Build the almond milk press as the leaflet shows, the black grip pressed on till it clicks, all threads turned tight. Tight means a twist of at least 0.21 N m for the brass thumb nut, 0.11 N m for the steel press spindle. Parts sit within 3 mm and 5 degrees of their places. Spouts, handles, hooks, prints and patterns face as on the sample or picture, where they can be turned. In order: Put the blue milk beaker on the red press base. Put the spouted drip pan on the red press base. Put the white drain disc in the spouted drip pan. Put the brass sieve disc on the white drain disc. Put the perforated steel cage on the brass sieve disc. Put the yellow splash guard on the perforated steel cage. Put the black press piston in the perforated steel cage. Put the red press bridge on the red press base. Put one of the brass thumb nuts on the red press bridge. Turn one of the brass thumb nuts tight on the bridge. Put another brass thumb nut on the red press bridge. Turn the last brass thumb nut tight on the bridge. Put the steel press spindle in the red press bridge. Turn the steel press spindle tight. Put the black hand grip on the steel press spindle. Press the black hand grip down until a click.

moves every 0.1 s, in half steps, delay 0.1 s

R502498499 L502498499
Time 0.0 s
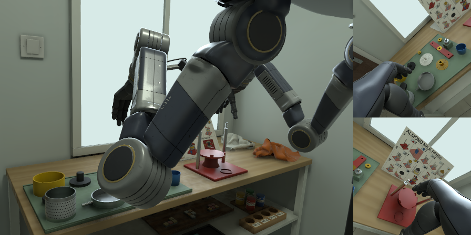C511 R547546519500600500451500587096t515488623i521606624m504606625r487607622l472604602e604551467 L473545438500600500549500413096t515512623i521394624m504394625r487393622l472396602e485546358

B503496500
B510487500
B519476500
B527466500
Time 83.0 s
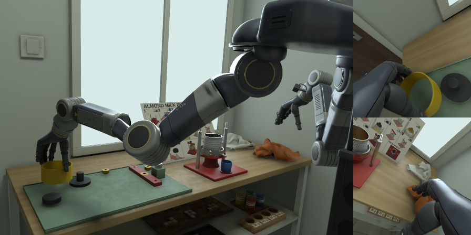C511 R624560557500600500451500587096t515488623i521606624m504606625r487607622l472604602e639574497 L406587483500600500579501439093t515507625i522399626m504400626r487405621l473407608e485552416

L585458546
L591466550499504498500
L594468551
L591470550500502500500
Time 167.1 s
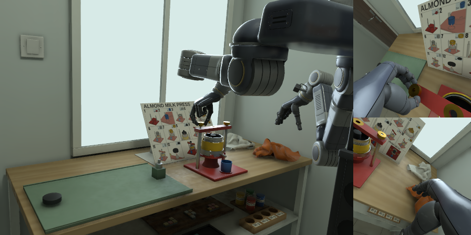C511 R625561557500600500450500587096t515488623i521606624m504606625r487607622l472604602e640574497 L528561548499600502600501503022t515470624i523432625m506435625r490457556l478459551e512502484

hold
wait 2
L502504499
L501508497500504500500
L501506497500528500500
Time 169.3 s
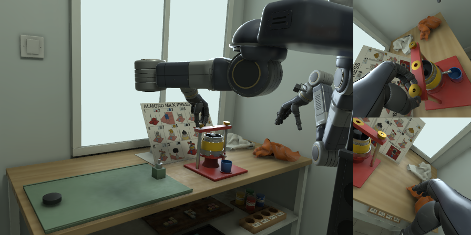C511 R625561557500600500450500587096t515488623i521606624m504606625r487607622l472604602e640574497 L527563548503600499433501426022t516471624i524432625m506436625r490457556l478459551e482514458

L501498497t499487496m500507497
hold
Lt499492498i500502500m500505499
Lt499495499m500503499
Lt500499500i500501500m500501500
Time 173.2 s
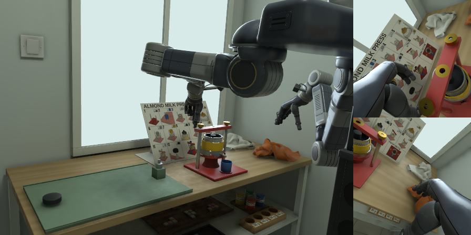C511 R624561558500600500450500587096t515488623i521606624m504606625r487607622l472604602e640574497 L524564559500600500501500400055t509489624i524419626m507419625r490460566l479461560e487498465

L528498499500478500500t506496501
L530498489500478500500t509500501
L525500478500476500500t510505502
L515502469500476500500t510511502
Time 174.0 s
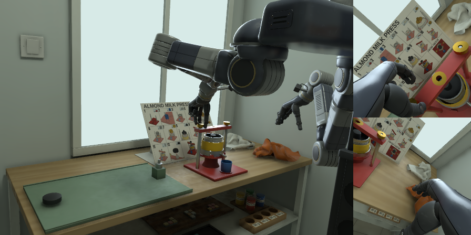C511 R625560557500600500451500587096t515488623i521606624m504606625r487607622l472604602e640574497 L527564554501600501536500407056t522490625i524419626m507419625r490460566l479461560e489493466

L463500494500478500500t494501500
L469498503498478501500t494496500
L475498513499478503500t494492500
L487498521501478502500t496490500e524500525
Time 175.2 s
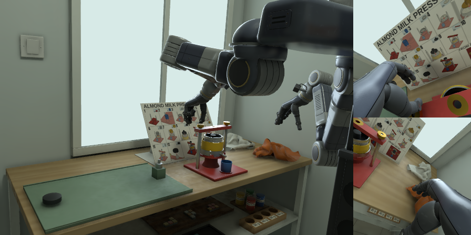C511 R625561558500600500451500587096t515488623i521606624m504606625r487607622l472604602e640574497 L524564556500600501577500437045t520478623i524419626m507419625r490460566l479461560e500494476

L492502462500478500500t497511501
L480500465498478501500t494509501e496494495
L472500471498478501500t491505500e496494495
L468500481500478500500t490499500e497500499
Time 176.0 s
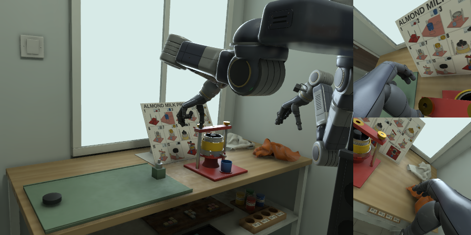C511 R625560557500600500450500587096t515488623i521606624m504606625r487607622l472604602e640574497 L516564549500600501594501466062t507496623i524419626m507419625r490460566l479461560e500494476

L505498526500476500500t508489501
L520500522500478500500t513493501
L531502511499478498500t513500501
L536502497499478498500t510506501
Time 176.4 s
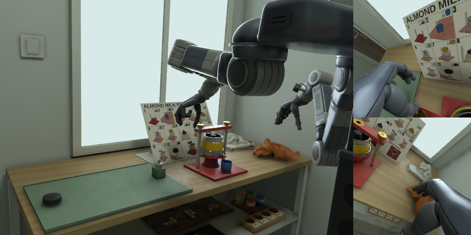C511 R624561557500600500450500587096t515488623i521606624m504606625r487607622l472604602e640574497 L517564553499600500599501483044t512478623i524419626m507419625r490460566l479461560e508497481

L534500483500478500500t505509501e528504514
L526500469500478500500t501510501e517498508
L520498465500480500500t498508500
L527498477500488500500t496505500
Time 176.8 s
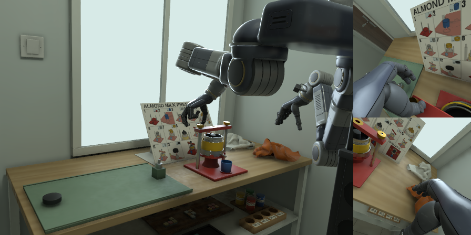C511 R625561557500600500451500587096t515488623i521606624m504606625r487607622l472604602e640574497 L523564550499600501600501501053t523487625i524419626m507419625r490460566l479461560e511497483

L534498492t493503500
L522498499t496500500
L506498499t497498500
hold
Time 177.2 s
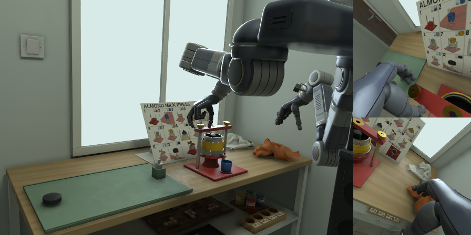C511 R625561557500600500450500587096t515488623i521606624m504606625r487607622l472604602e640574497 L528564548499600500600501504056t516490625i524419626m507419625r490460566l479461560e514497485

hold
hold
L479500496
L462502493
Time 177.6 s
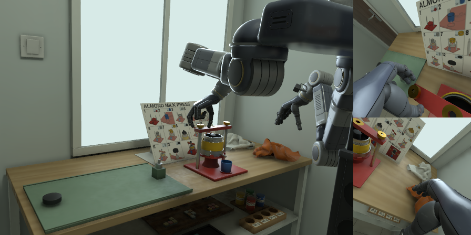C511 R625561557500600500450500587096t515488623i521606624m504606625r487607622l472604602e640574497 L527564548499600500600501504055t515488625i524419626m507419625r490460566l479461560e513497484

L467502484
L480500474
L478498475t499495500
L471498484t498493500e478492485
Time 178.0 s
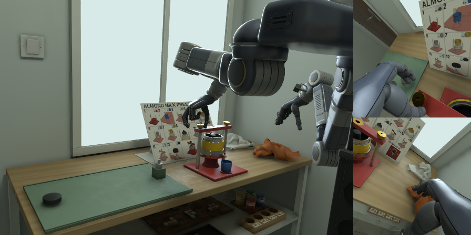C511 R625561557500600500450500587096t515488623i521606624m504606625r487607622l472604602e640574497 L522564545500600500600500503060t516494625i524419626m507419625r490460566l479461560e507497481

L469498498t499491500e490494493
L471498513t502490500
L480498524t505489500
L492498532t509491500
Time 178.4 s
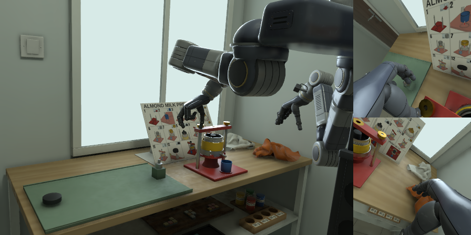C511 R625560557500600500450500587096t515488623i521606624m504606625r487607622l472604602e640574497 L516564545500600500600500503055t507488624i524419626m507419625r490460566l479461560e506497480

L508500534t511496500
L522502525t510502500
L531500511t507506501
L533500496t503508501
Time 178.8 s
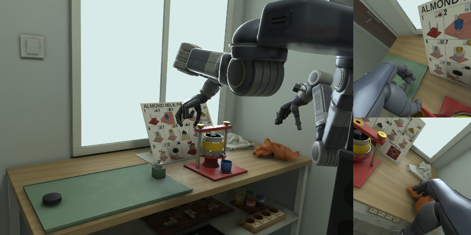C511 R625561558500600500450500587096t515488623i521606624m504606625r487607622l472604602e640574497 L517564552500600500600500504046t519479623i524419626m507419625r490460566l479461560e511498484

L528498484t499508501
L518498472t497507500e494492496
L503498466t495505500e483486490
L493500464t493503500e474492485
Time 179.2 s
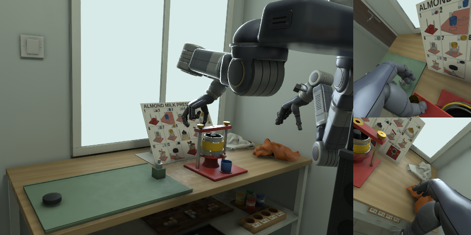C511 R625561558500600500451500587096t515488623i521606624m504606625r487607622l472604602e640574497 L523564549499600501600501504055t523489624i524419626m507419625r490460566l479461560e510497483

L480500469t491499500e470496482
L471498480t492496500
L467498495t494493500
L466498508t498492500
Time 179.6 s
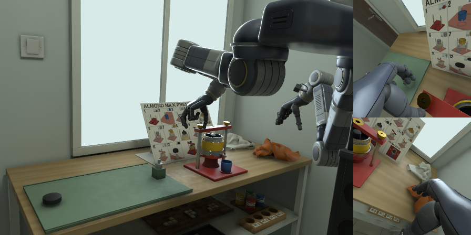C511 R625561557500600500450500587096t515488623i521606624m504606625r487607622l472604602e640574497 L520564544500600500600500504060t514494624i524419626m507419625r490460566l479461560e506496480

L470500500t501494500
L477500486t505494500
L506498473t505497500
L536496471t503501500
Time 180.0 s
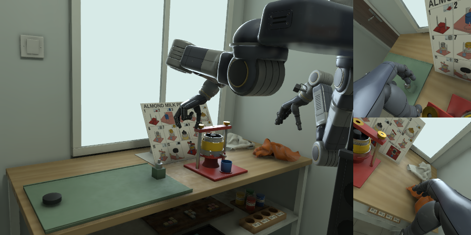C511 R625561558500600500450500587096t515488623i521606624m504606625r487607622l472604602e640574497 L514564543499600500600501504052t512486624i524419626m507419625r490460566l479461560e502496478

L550498489e523496514
L553500512
L546498535
L534498544
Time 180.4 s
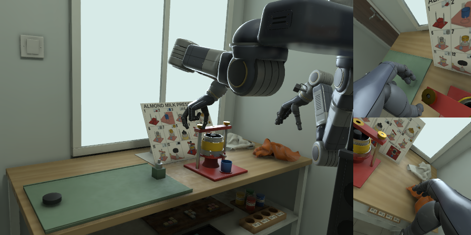C511 R625561557500600500450500587096t515488623i521606624m504606625r487607622l472604602e640574497 L524564543499600500600501504053t515487624i524419626m507419625r490460566l479461560e510496482

L516500528
L505500507
hold
hold
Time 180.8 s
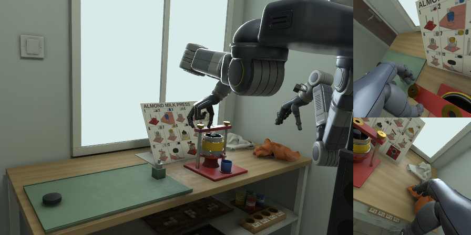C511 R625561557500600500450500587096t515488623i521606624m504606625r487607622l472604602e640574497 L528564548499600500600501504053t515487624i524419626m507419625r490460566l479461560e514498485

L479498496
L463500496
L471500489
L485498480
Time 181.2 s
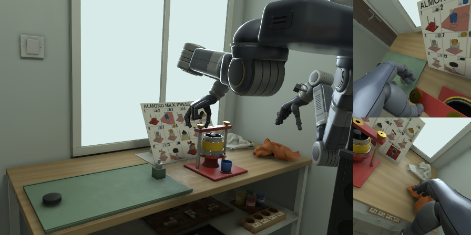C511 R625561557500600500450500587096t515488623i521606624m504606625r487607622l472604602e640574497 L523564548500600500600500504056t515490624i524419626m507419625r490460566l479461560e510498483

L489498479
L489498479t500495500e484490489
L498498475
L511498476t499493500
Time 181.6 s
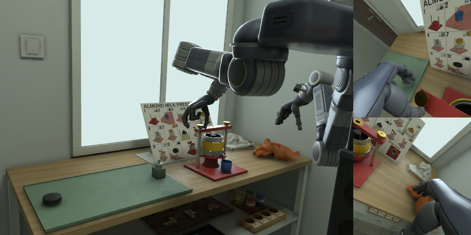C511 R625561557500600500450500587096t515488623i521606624m504606625r487607622l472604602e640574497 L522564545500600501600500503058t515492624i524419626m507419625r490460566l479461560e508496481

L529498507t500497500
L537498539t500500501
L525500533t500501500
Lt500501500
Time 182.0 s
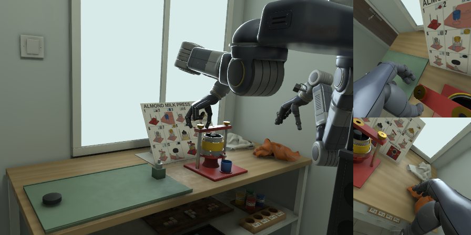C511 R625561557500600500450500587096t515488623i521606624m504606625r487607622l472604602e640574497 L528564548499600500600500504053t515487625i524419626m507419625r490460566l479461560e514498485

hold
L496498495
Lt500496500i500504500m500504500
Lt500495500i500505500m500505500
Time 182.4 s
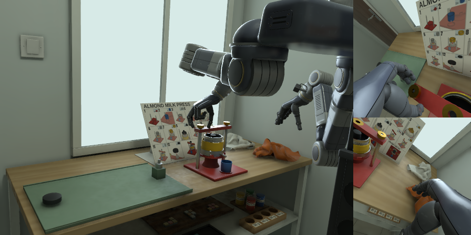C511 R625560557500600500450500587096t515488623i521606624m504606625r487607622l472604602e640574497 L528564548499600500600501504053t515487624i524419626m507419625r490460566l479461560e514498485

Lt500495500i500505500m500505500
Lt500496500i500506500m500505500
Lt500496500i500506500m500505500
Lt500496500i500506500m500505500
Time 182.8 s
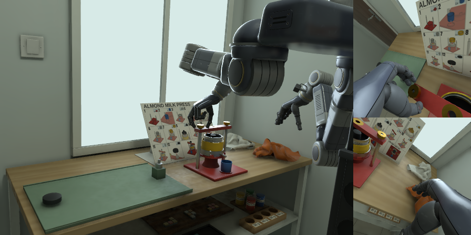C511 R625561557500600500450500587096t515488623i521606624m504606625r487607622l472604602e640574497 L528564548499600500600501504040t515481624i524426626m507426625r490460566l479461560e514498485

Lt500496500i500506500m500505500
Lt500496500i500506500m500505500
Lt500496500i500506500m500505500
Lt500495500i500506500m500505500
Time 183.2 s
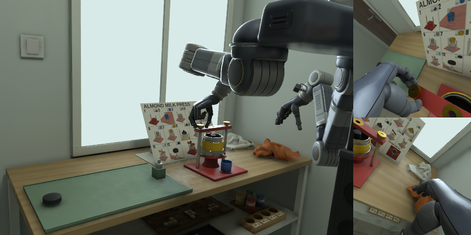C511 R625561557500600500450500587096t515488623i521606624m504606625r487607622l472604602e640574497 L528564548499600500600501504029t515477625i524433626m507433625r490460566l479461560e514498485

Lt500495500i500501500m500505500
Lt500495500m500499500
Lt501490497i499508498m499505498r500500499l500500499
Lt501481494i498513496m499509496r500500497l501500497
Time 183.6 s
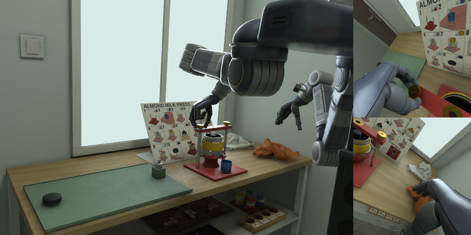C511 R625561557500600500450500587096t515488623i521606624m504606625r487607622l472604602e640574497 L528564548499600500600501504023t515473625i524435626m506434626r490460566l479461560e514498485

L499500498500504500500t502480493i498514495m499511495
L499498498500528500500t502480494i497514496m500511496r500500497l501499497e480488489
L498498496502554499500r500500497l501500497
L498498496502566499500t503478493i498514496l500500498e447478469
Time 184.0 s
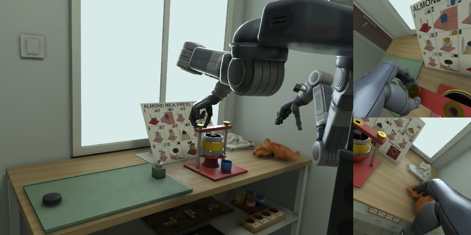C511 R625561557500600500450500587096t515488623i521606624m504606625r487607622l472604602e640574497 L528564548499600501599501483021t515472624i524436626m506437625r491460562l479461556e509496482

L499498498500564500500t502479494r500500497l500500498
L501498497500550500500m499509497l500500498
L501498497499538498500r499499497l500499498
L501498497499532498500t501478492m500509496l500499498e477492482
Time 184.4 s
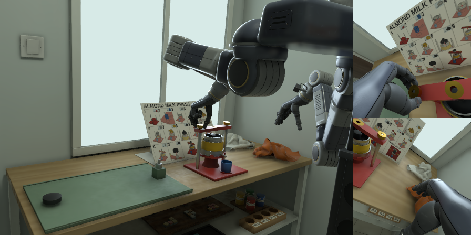C511 R625561557500600500450500587096t515488623i521606624m504606625r487607622l472604602e640574497 L528564548500600500584500446021t516472624i525436626m506437625r490460558l479461553e500493476

L501498497500530500500t501475491i497516494m500510495
L501498497500530500500t502472490i497517494m500512495r500499499l500499499
L501498497502528499500t502471489i497518494
L501498497502518499500t501471489r500499499l500499499
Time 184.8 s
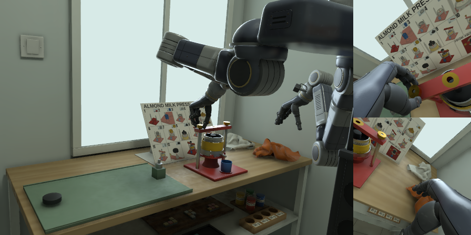C511 R625561557500600500450500587096t515488623i521606624m504606625r487607622l472604602e640574497 L527564548500600500570500429020t517472624i525436626m506438625r490458557l478459552e495492472

Lr500499499
hold
hold
L502498499500514500500
L502498499500530500500e485496485
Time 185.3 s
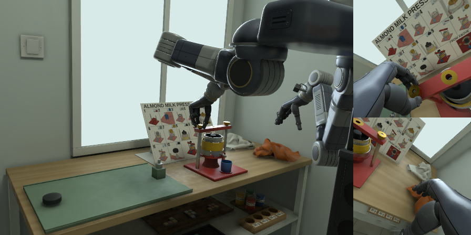C511 R625561557500600500450500587096t515488623i521606624m504606625r487607622l472604602e640574497 L527564548500600501567501426020t517472624i525436626m506438625r490458556l478459551e494492470

L502498499500536500500
L501498497500536500500t499471489i496518493
L502498499500536500500
L504498498500536500500e480502478
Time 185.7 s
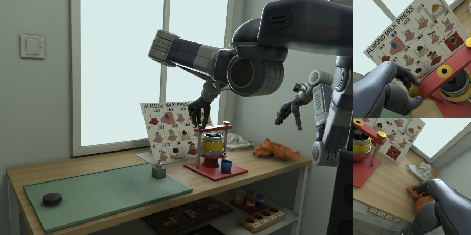C511 R625561557500600500450500587096t515488623i521606624m504606625r487607622l472604602e640574497 L527564548500600500549501413020t518472624i524436626m506439625r490458556l478459551e490491467

L503498497501534497500t496471488m500509495
L503498497501536497500
L504498498500536500500
L504498498500534500500t494472489i498521493m500509496e490502487
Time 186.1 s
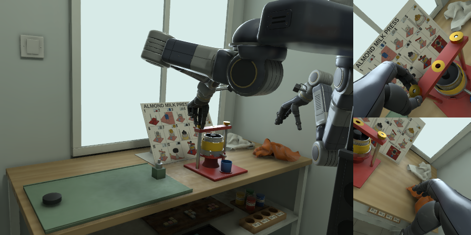C511 R625561557500600500450500587096t515488623i521606624m504606625r487607622l472604602e640574497 L527564548500600500521500402020t519471624i523435626m506439624r490458556l478459551e485493461

L504496498500522500500
hold
Lt492473489
hold
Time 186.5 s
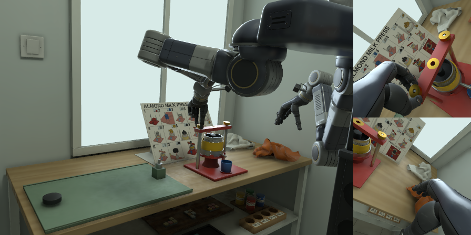C511 R625560557500600500450500587096t515488623i521606624m504606625r487607622l472604602e640574497 L527564548500600500509500400019t519472624i525436626m505439624r490458556l478459551e484493460

Lt495479493i498515495m501506497
Lt497493498i499505499m500502499
Lt500501500i500499500m500499500
Lt500502500i499498500m500498500
L504498498t500503500i500497500m500497500
Lt499504500i500496500m500496500
Lt497511500i500489499m501487500r500500503l500500503
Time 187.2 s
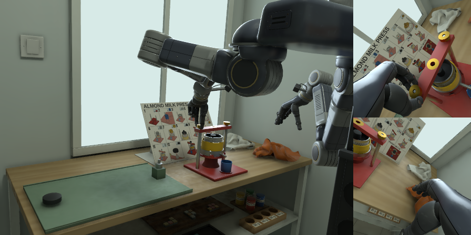C511 R625561557500600500450500587096t515488623i521606624m504606625r487607622l472604602e640574497 L528564548500600500509500400026t520475624i524432626m505436625r490458556l478459551e484493460

Lt497508500i499491499m502486500r500501504l500501503
Lt497504500i499495499m501491500r500500505l501502506
Lm501498500r500501504l500501503
Lr500500503l500500503
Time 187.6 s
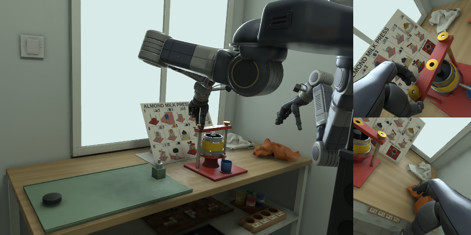C511 R625561557500600500450500587096t515488623i521606624m504606625r487607622l472604602e640574497 L528564548500600500509500400045t517483624i524423625m506423625r490458560l478460555e484493460

Lt499500500l500500502
Lr500500502
L501498497
L498496496r500500502l501500501
L492488492500496500500r500501501
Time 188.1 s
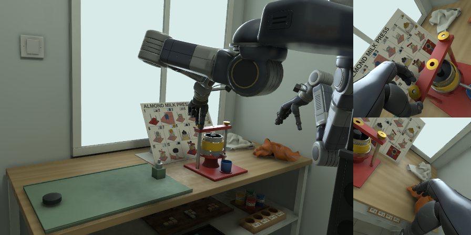C511 R625561557500600500450500587096t515488623i521606624m504606625r487607622l472604602e640574497 L528564548500600500509500400044t515483624i524424625m506423625r490459564l478460558e484493460

L483480486500490500500r500501501
L469484474500484500500r500501501l500501501
L454496464500476500500
L439516455500468500500e481494467
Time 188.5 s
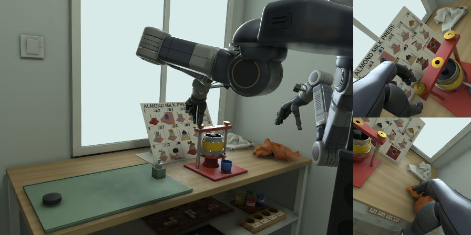C511 R625561557500600500450500587096t515488623i521606624m504606625r487607622l472604602e640574497 L522561544500600500518500402044t515483624i524424625m506423625r490460566l479461559e481490454

L427536449500462500500e477504462
L424548446500460500500e478516464
L426556445500458500500e478522466
L427558447500458500500e484526472
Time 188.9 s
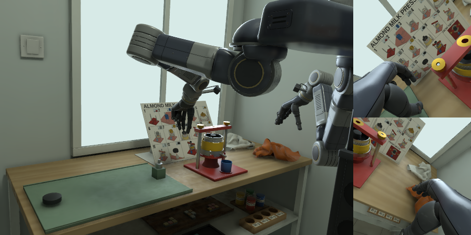C511 R625561557500600500450500587096t515488623i521606624m504606625r487607622l472604602e640574497 L506570533500600501546500411044t515483624i524424625m506423625r490460566l479461560e476493446

L427556449500460500500
L435554452500466500500
L445552459498470501500
L460546469499478503500e494524492
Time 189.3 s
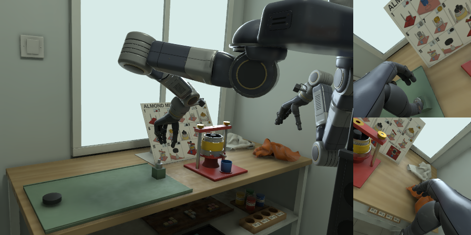C511 R625561557500600500450500587096t515488623i521606624m504606625r487607622l472604602e640574498 L491582523501600501569500428044t515483624i524424625m506423625r490460566l479461560e473500440

L476536480501486502500
L489520490500492500500
hold
hold
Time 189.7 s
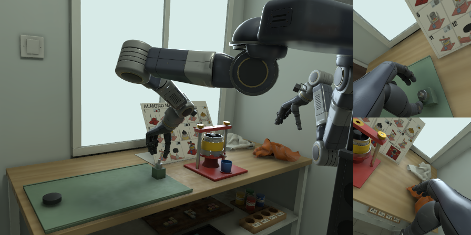C511 R625561557500600500450500587096t515488623i521606624m504606625r487607622l472604602e640574497 L486589519500600501576500435044t515483624i524424625m506423625r490460566l479461560e472503439

hold
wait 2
L502498499
L503498501
hold
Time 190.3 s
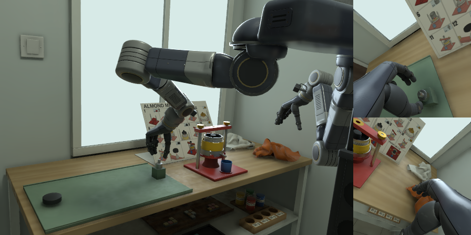C511 R625560557500600500450500587096t515488623i521606624m504606625r487607622l472604602e640574497 L487589519500600500576500435044t515483624i524424625m506423625r490460566l479461560e472503439

hold
hold
L500514496
L500528496
L500536496
